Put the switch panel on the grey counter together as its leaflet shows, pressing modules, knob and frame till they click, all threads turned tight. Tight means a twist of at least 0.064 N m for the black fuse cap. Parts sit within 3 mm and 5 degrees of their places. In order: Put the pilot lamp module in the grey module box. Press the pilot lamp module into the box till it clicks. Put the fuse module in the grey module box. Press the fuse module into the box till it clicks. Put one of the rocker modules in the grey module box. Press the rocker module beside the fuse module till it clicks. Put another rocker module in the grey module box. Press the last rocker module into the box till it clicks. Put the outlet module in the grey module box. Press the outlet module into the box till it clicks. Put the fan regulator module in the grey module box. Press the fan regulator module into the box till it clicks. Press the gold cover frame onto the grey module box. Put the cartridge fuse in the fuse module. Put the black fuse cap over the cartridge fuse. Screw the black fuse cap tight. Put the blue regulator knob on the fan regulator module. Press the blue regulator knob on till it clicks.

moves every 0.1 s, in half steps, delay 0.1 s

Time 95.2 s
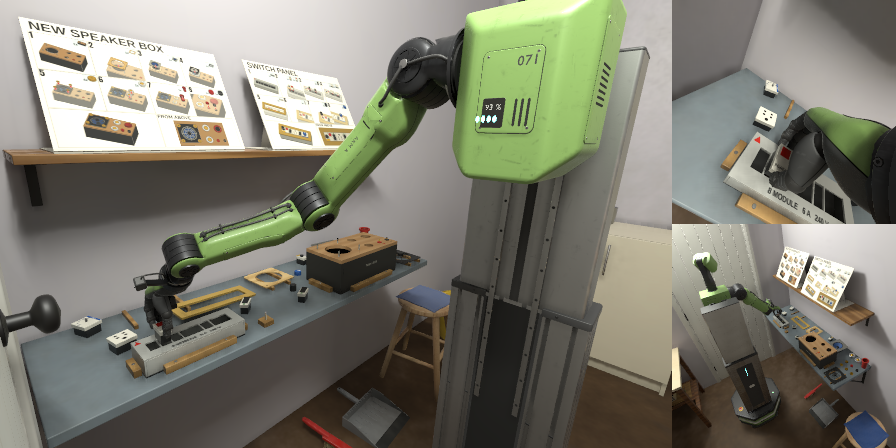C514 R405605430498600499428499569039t516520624i524575625m506574625r490543556e489538445

Re500510500
R500508498t503528492i498486497m499486496
Rt503529492i498485497
hold
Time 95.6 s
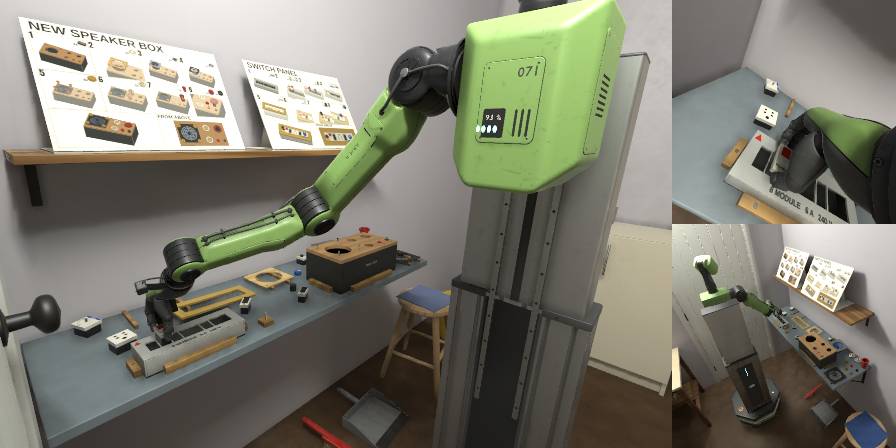C514 R405606429498600499428499569039t515521624i523575625m506575625r490543556e489539445

Rm500485496
R502506500i499484497
R502498500e502494500
R500490500e502486500
R500488500e500484500
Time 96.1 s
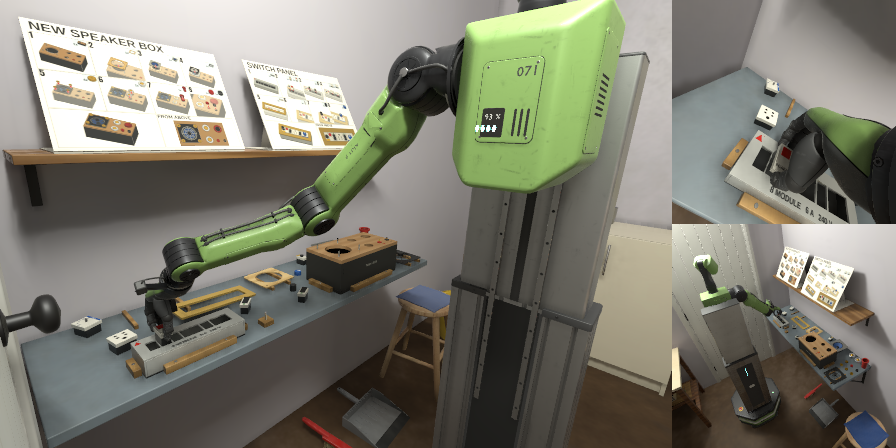C514 R405606429498600499428499569039t515521624i523575625m506575625r490543556e489538445

R502494500t503528492i499486497m500487496
R501498502
Rt503527493
hold
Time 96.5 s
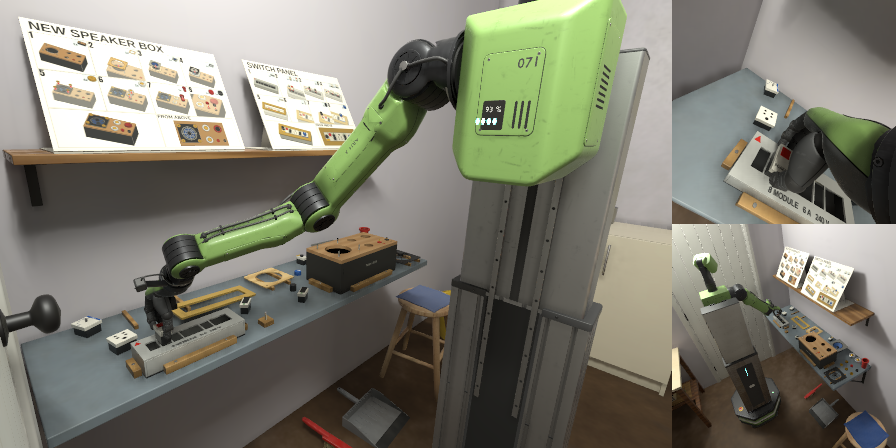C514 R405604429498600499428499569039t516520624i524574625m506574625r490543556e489536445

hold
Rt502526493i499487497m499488496
R500498500502498499500t501526493
hold
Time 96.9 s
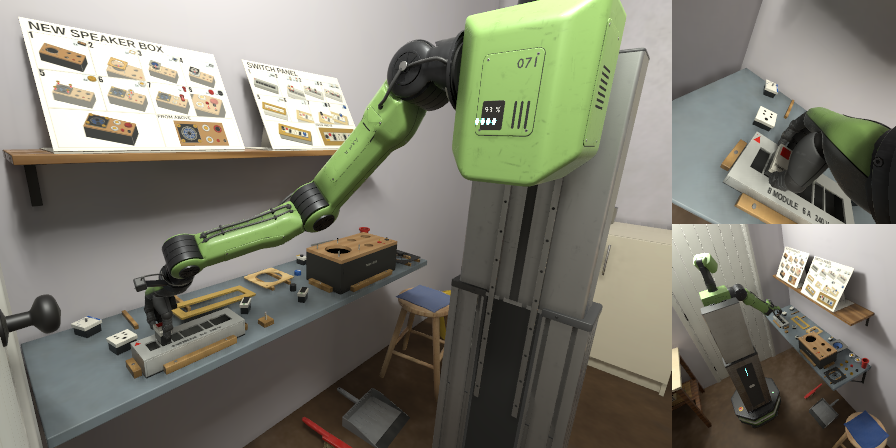C514 R405604429498600500427499569039t516520624i524574625m506574625r490543556e489536445

hold
hold
R502498500
R501496502502498500500
hold
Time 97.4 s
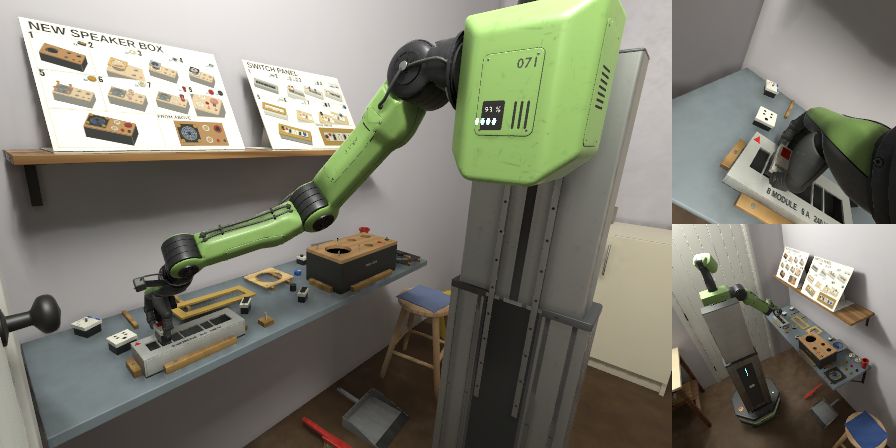C514 R405604430499600500427499568039t516520624i524574625m506574625r490543556e489536445

hold
R500500498
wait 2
R500508498e502508500
R502518500e501520502
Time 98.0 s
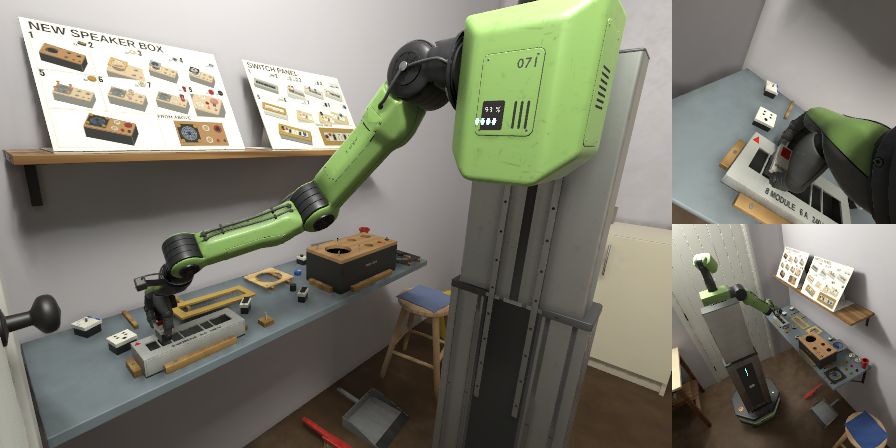C514 R405604430499600501426499568039t516520624i524574625m506574625r490543556e489536445

R502522500e501522502
R500512500
R500504500
hold
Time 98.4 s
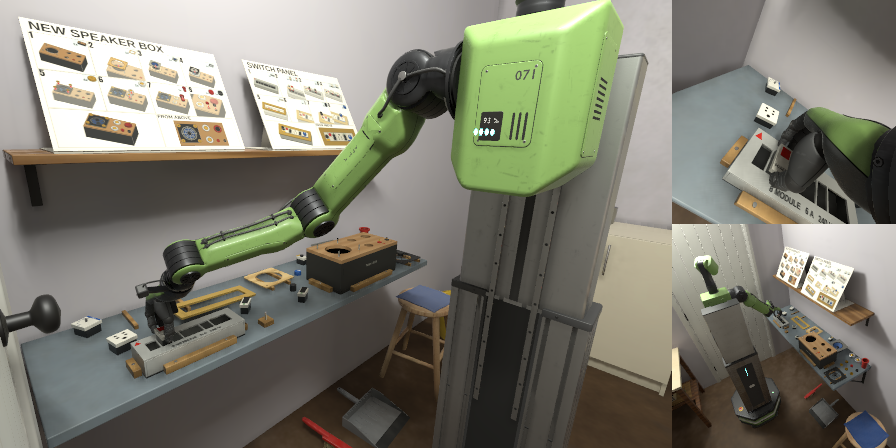C514 R405607430499600501426499568039t516520624i524574625m506574625r490543556e489540445

hold
hold
R500506500e500506500
R500514500e500514500
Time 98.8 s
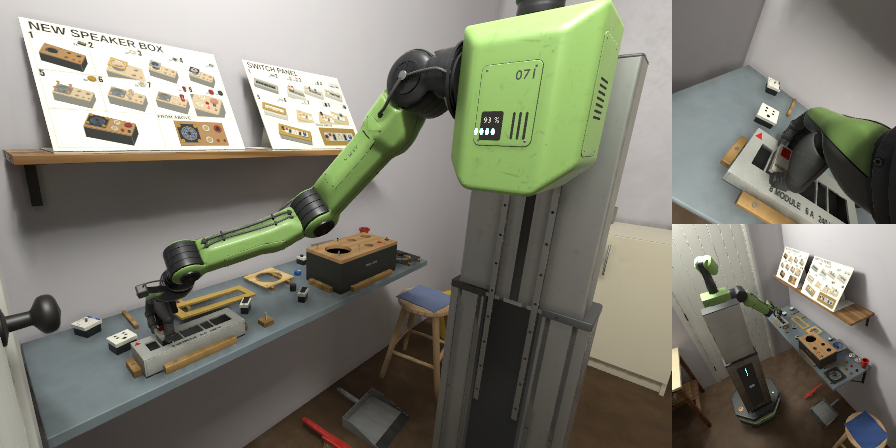C514 R405607430499600501426499568039t516520624i524574625m506574625r490543556e489540445

R500518500t501527492m500488496e500518500
hold
R500506500
Rt502529492i498485497m500487496
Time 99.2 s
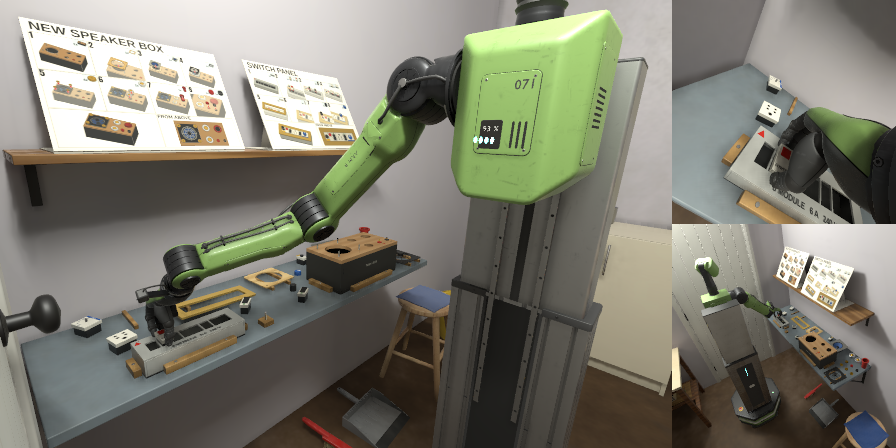C514 R405609430499600501426498568039t515520624i524574625m506574625r490543556e489543445

hold
Rm500486496
Rt501524494i499488498m500489497
Rt500509498i500495499m500496499
Rt500499500i500501500m500501500
Rt500498500i500502500m500502500
Rt500497500i500503500m500503500
Rt500497500i500504500m500504500
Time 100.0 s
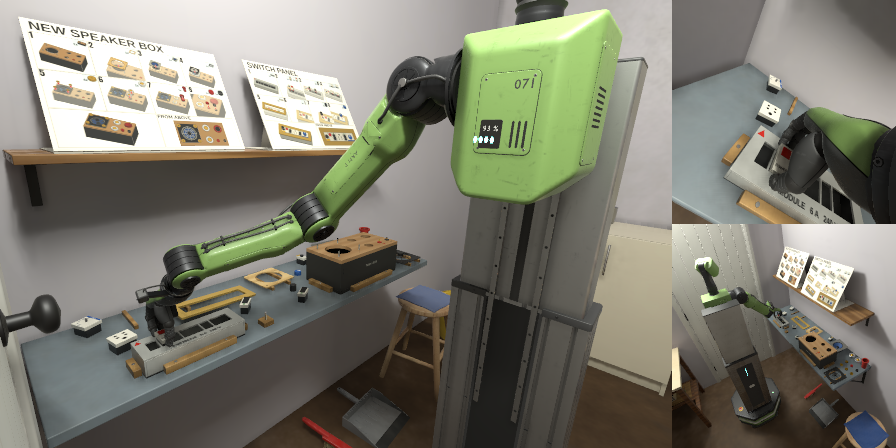C514 R405610430499600501426499568044t515518624i524577625m506577625r490543556e489543445

Rt500495500r500499504
Ri500501500m500501500r500498506
R502500500t500495500r500498507
R502480500501500502500t500496501r500499505
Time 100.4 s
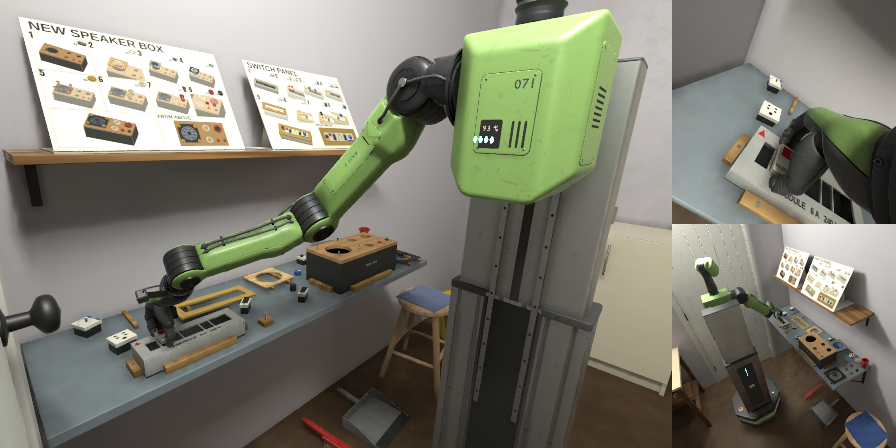C514 R405610430499600501426499568049t515515624i524580625m506580625r490541561e489543445

R500460500505500503500t500497501r500500504
R500464500t500500501
Rt500502500
R500498500
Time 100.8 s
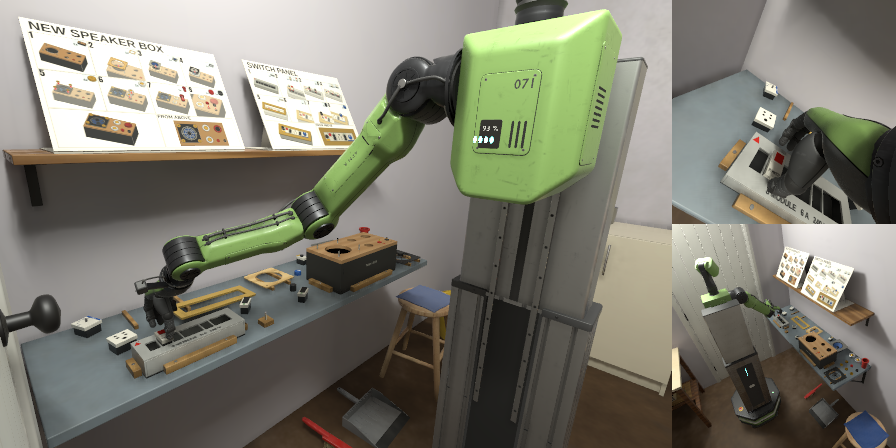C514 R405604430497600503426496568052t515512625i524579625m506579625r490540565e489542447

hold
hold
hold
Rt503502500i500503500m500501500
Rt527516499i501516499m500510502r500499505
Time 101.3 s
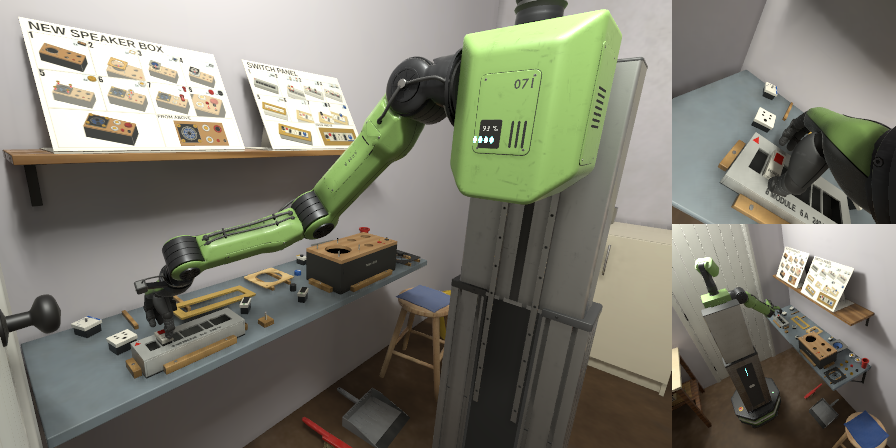C514 R405604430497600503426496568050t515514625i524579625m506579625r490540566e489542447

Rt549538487i502536493m500533501r499505530
Rt548558470i503550480m499554491r495544553
Rt520566457i502540478m498552482r488593532
Rt492554461m498532482r491591501
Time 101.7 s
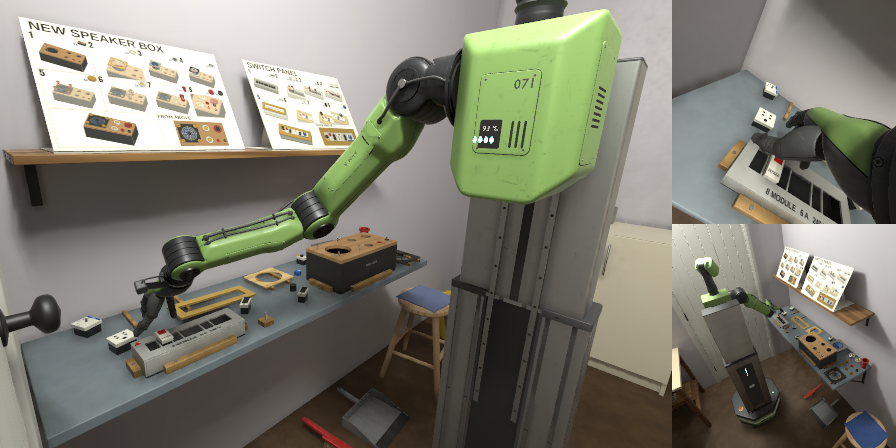C514 R405604430497600503426496568045t574573596i527632608m505635618r482587622e489542447

Ri500509492m499513489r500556478
Rt490509494i499503497m500508493r503511492
Rt498494506i494484514m499486509r503495504
Rt495479513i491450527m499440519r503459518
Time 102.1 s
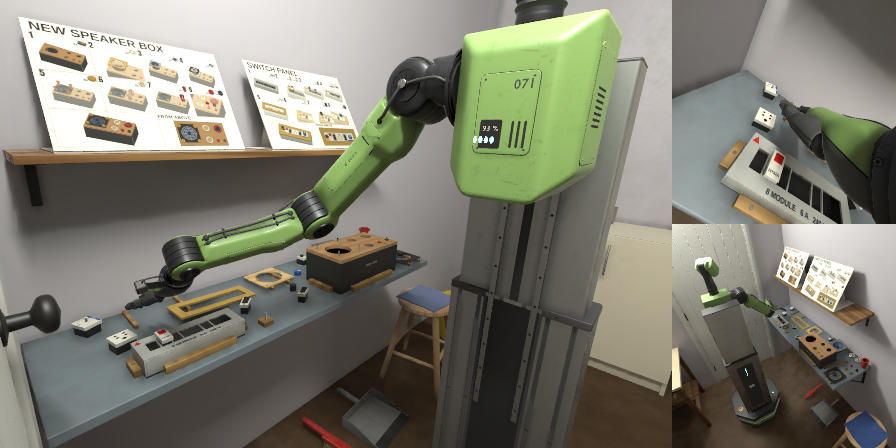C514 R405604430497600503426496568027t559602575i526639602m504650606r482638604e489542447

Rt485467512i492422522m501404491r506417499
Rt472458502i497432508m502420456r507416462
Rt471463493i500459497r505451447
Rt481478494i500486497m501490474
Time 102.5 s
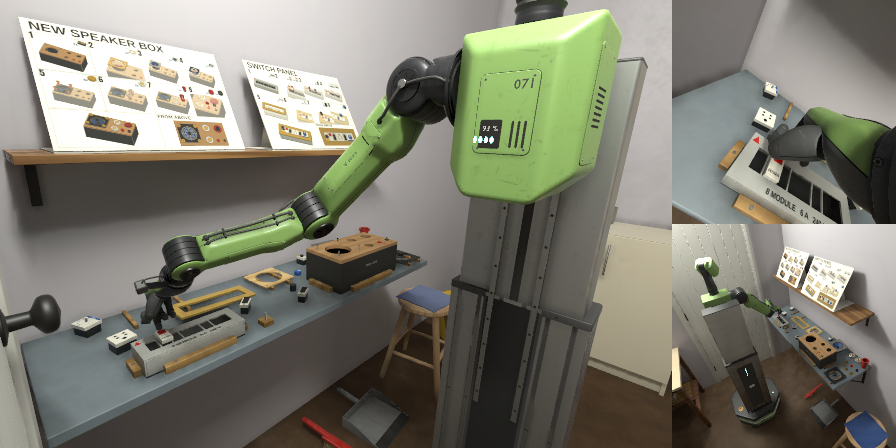C514 R405604430497600503426496568000t537562587i517557627m505547590r489544589e489542447

Rt490488498m501499493
Rt496498498i500497499m501500496r500500497
R502504500t497498499i500498499m500500498
R504510501t498499498
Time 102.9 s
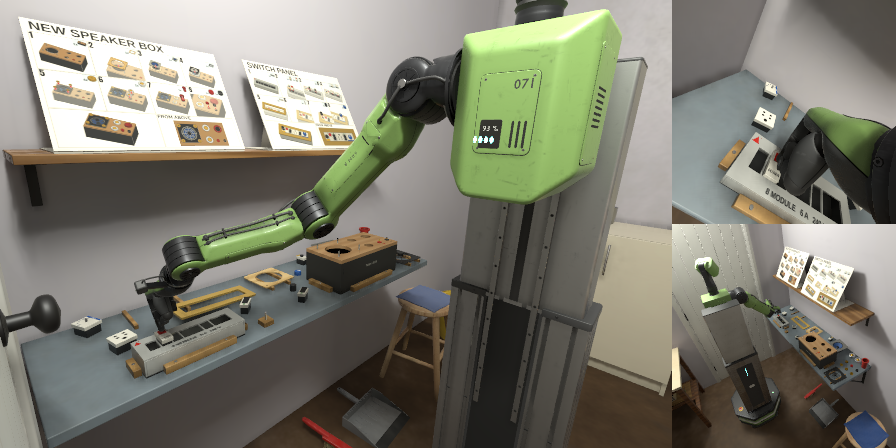C514 R405604430497600503426496568000t522545582i517549625m506544575r490540567e489542447

R506514501498500500500
R504512501i500498500
R503516503i500499500
R504524509
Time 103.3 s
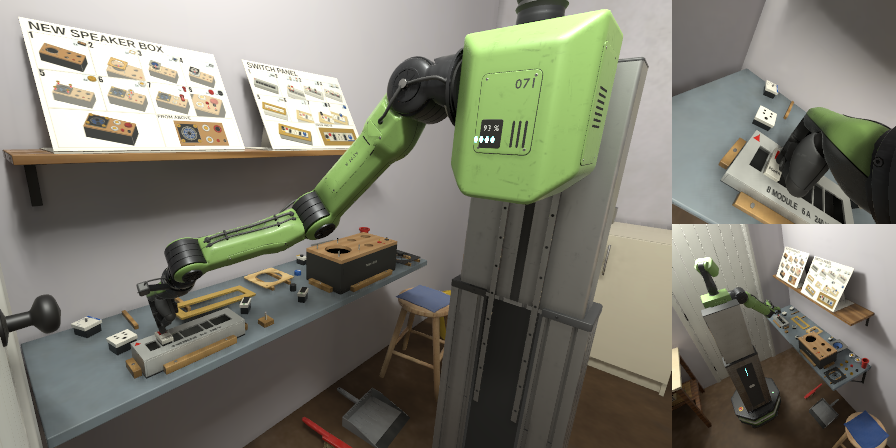C514 R406605430497600502426496568000t521544580i517546624m506544574r490540567e489542447

R505526512
Ri499503501
R505516505i499504501
Ri499505502
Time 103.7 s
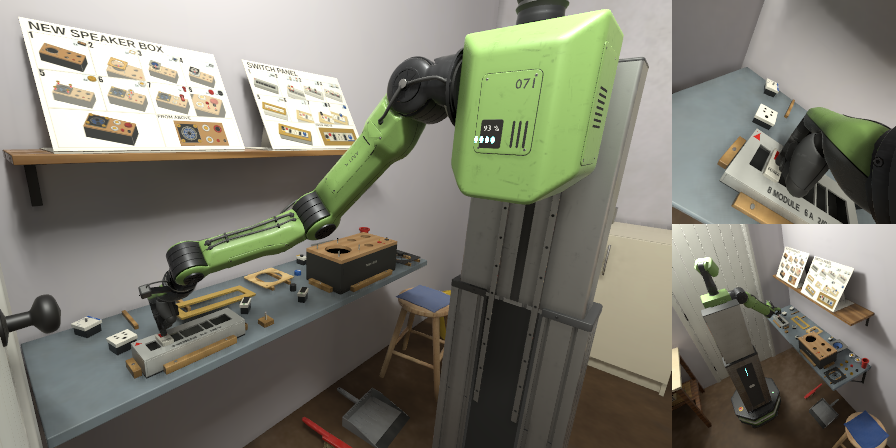C514 R406607431497600502426496567000t521544580i518545623m506544574r490540567e490542447

Ri499506502
R505514505
R504518507501502496500
hold
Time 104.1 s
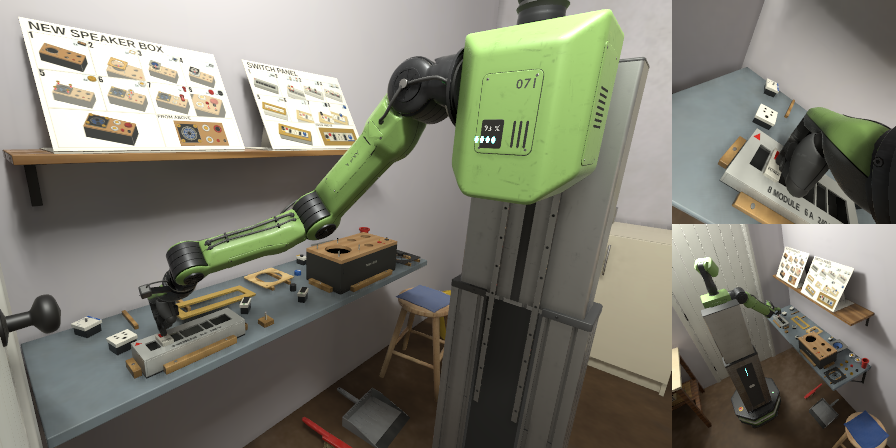C514 R406607431497600502427496568000t521544580i518545623m506544574r490540567e490542447

R505518505i499507502
hold
hold
Ri498509503
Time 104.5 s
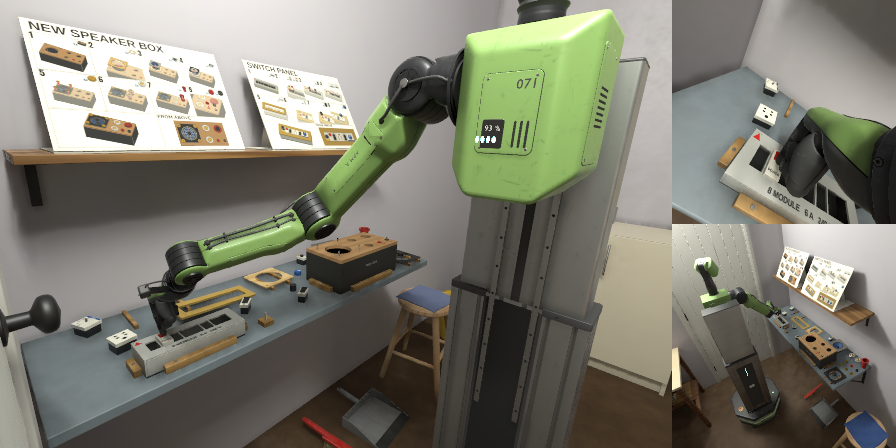C514 R405607431497600502427497568000t521544580i518545623m506544574r490540567e489542447

R505510505i498510503e504494499
R505496505e504480499
R504482507i498509503e504468501
R502474507i500501500e501468502
R501482502i500497500e500480500
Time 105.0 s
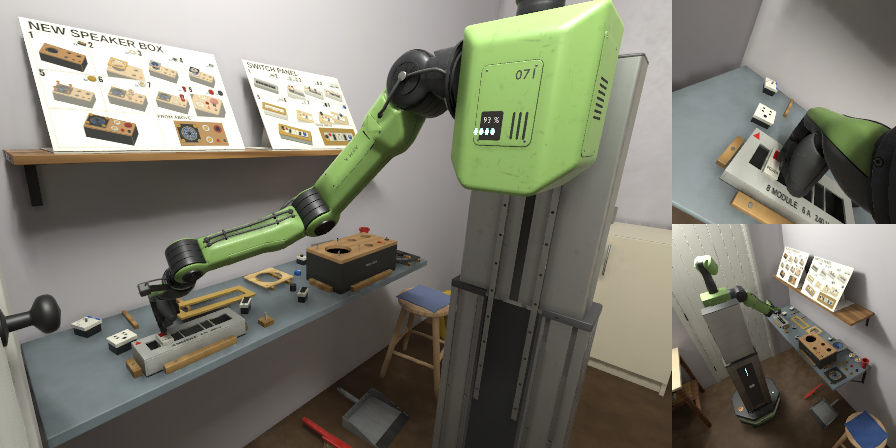C514 R406605431498600502427498568000t521544580i516555626m506544574r490540567e490537447

Ri501496499
Ri501496499
Ri501496499
R500498498i500496499
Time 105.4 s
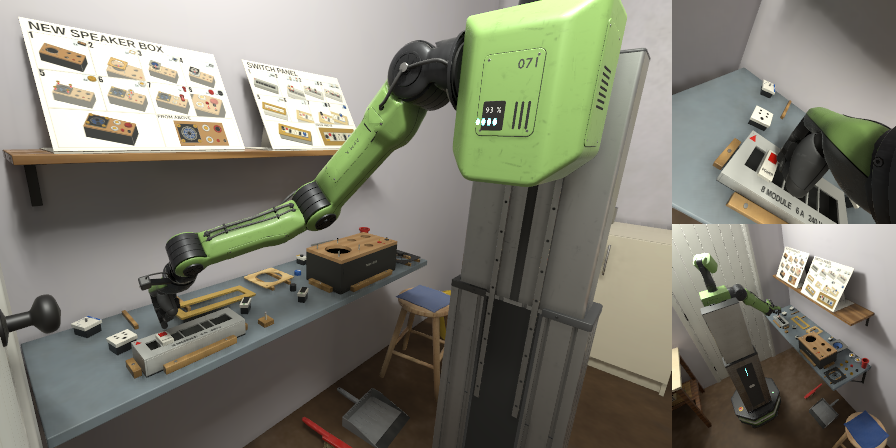C514 R406604431498600502427498568000t521544580i517549625m506544574r490540567e490536447

Ri500499500
Rt500500505i499506502m500500502
Rt499495525i499524505m499503518
Rt496473541i502542503m499516538
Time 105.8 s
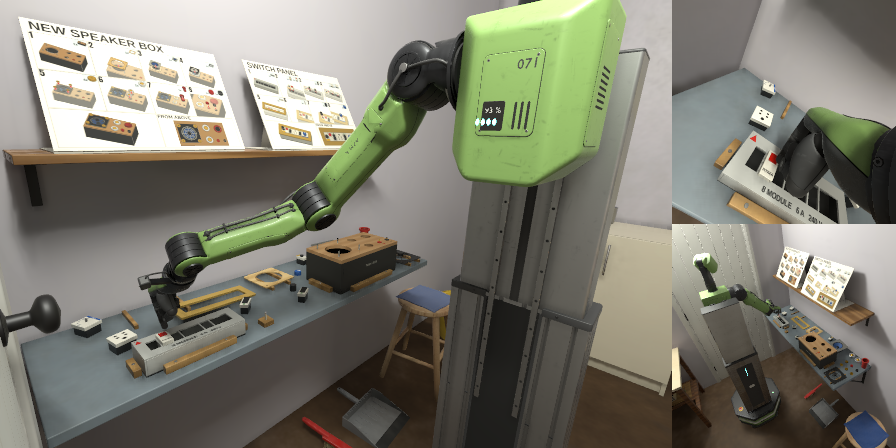C514 R406603431498600502427497568000t521544582i517549625m506544575r490540567e490536447

Rt495449535i505546499m500548545
R500500500t496453516i506532495m501557529
R500500500t498470500i505517496m501537510
Rm501520500
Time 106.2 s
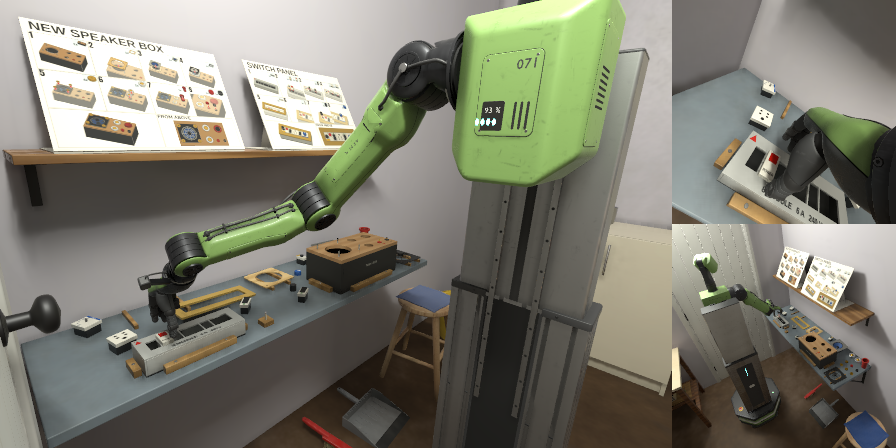C514 R406603431498600502427498568078t515499625i521599626m505587625r490540567e490536447

hold
Rt500501501i500498501m500500499
R492496508500504502500t500514501i500487501m500489500
R479490520499510504500t500513501i500486501m500488500
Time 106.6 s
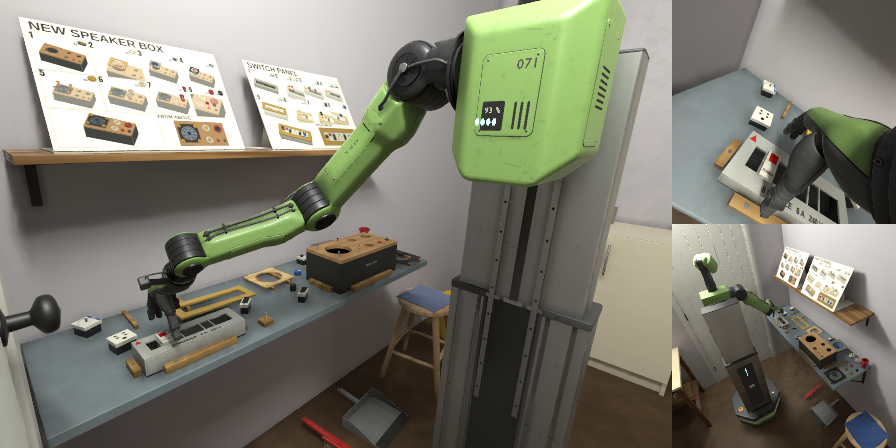C514 R406603432498600502427497568096t515489623i524604625m506603625r490540567e489536447

R463484532498518508500t501512500i500489499m500488500
R450480546496524509500i500490500m500488500
R446474553495528511500t500502498i500488500m500488500
R452470556495528513500t499503498i500487500m500488500
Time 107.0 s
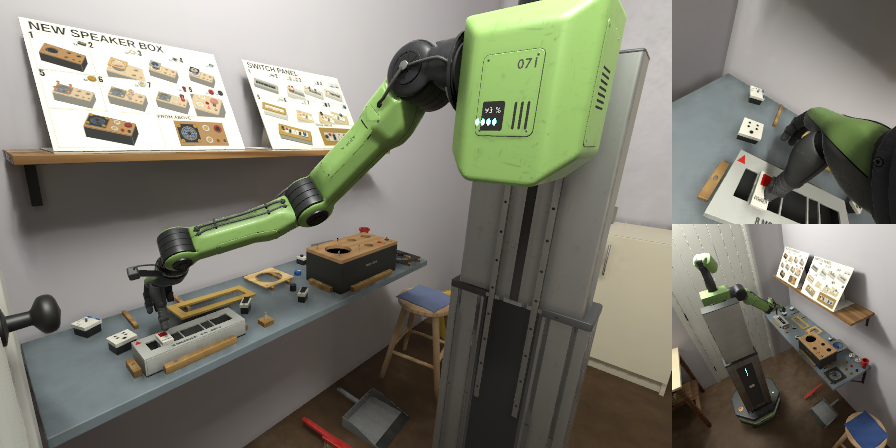C514 R397600439493600500438495578066t516505625i523586625m506586625r490540567e483532444

R457470558495528513500t500511500i500489500m500488500
R463470559495528511500t500512500i500495500m500495500
R468470558495528511500t500512500i500497500m500496500
R471470559493530511500t500504500i500496500m500496500r500500499
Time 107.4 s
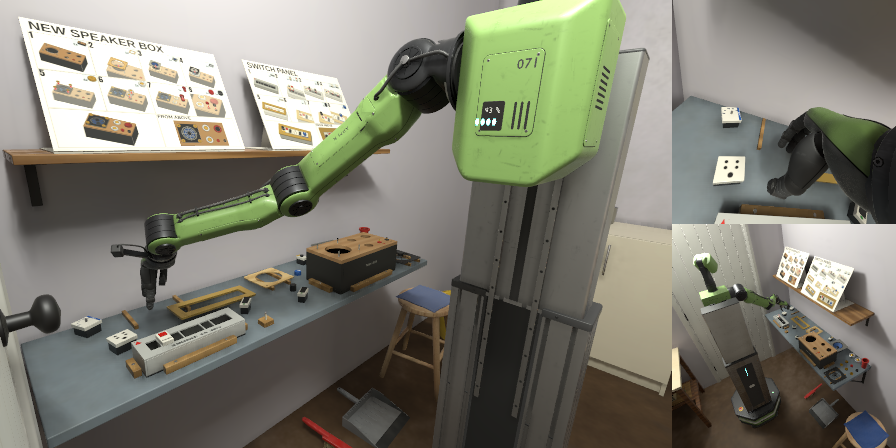C514 R387594452484599499457494590044t515515624i523574625m506574625r490540567e476525442

R475472560493530511500t501517497i499489498m500489497r500500497
R482472557493528511500t500502500i500499500m500499500r500500499
R488472559493528511500t501514498i500496499m500496499r500500499
R493474556493528511500t499495501i501506501m500505501r500500501
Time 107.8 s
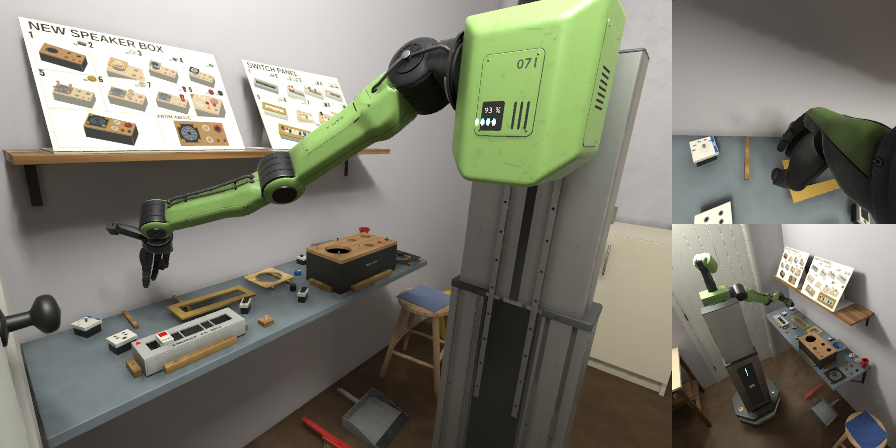C514 R382588464476597498478496597028t515525624i523568625m506568624r490540565e469518441

R497478549494524509500m500504501r500500501
R501484537496520507500
R501490523497512505500i500501500
R502496511
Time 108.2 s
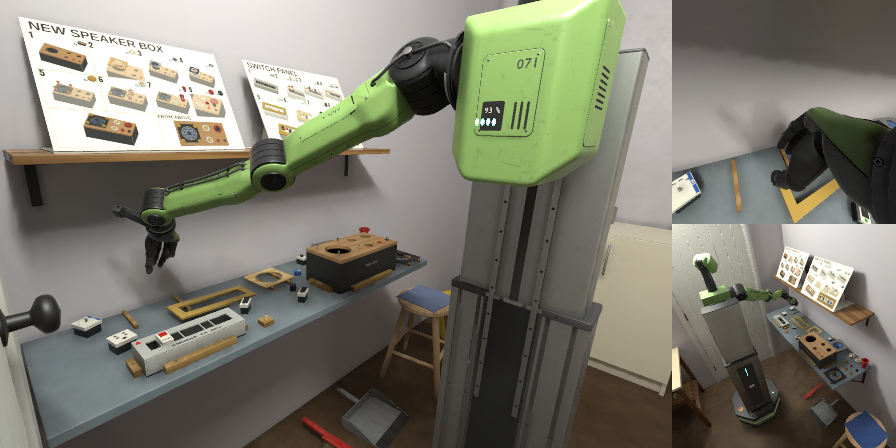C514 R381584473470595499494499600035t515522624i524572625m506572625r490540566e467513441

R502498500
hold
hold
R500506498e500512502
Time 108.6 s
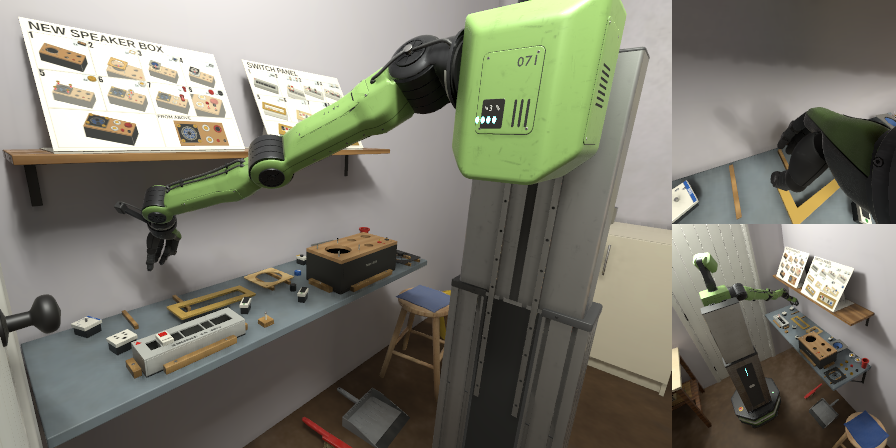C514 R381583475469595498496500600036t514522624i524572625m506572625r490541566e466512440

R500520500e500524502
R500536500e500536500
R500544500e500542500
R498544500e500542500
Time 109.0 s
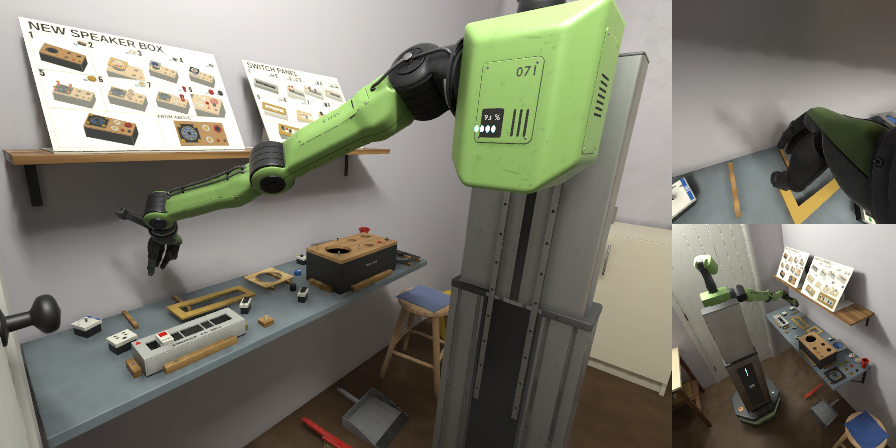C514 R381589475469595498495500600036t514522624i524572625m506572625r490541566e466519440

R498534500e500540502
R500516500e500524502
Re500506500
hold
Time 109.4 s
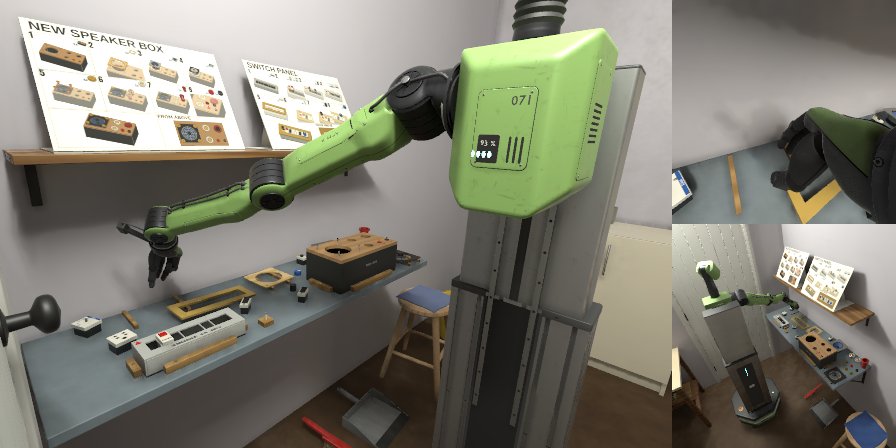C514 R381595475469595499495500600036t514522624i524572625m506572625r490541566e466524441

hold
hold
hold
B500500496
B500500486
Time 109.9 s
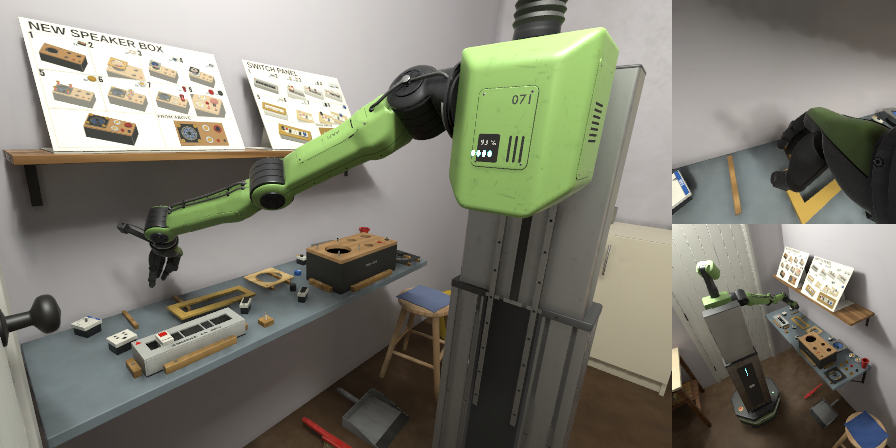C514 R381595475469595499495500600036t514522624i524572625m506572625r490541566e466524441

B500500472
R501500504500502500500 B500500459
B500500449
R501500504 B500500440
